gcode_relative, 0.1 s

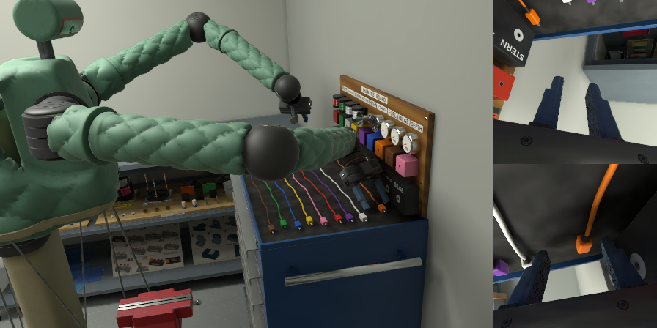R 889 -373 25, 9 -69 -72, 100 5 7, 58. L 872 110 164, 44 54 -72, -77 63 0, 26. Camera 293 -1282 587, 22 90 -37, 96 -28 -10

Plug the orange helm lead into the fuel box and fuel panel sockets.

T1 G91 G1 X-0.1 Y-0.2 Z-1.1
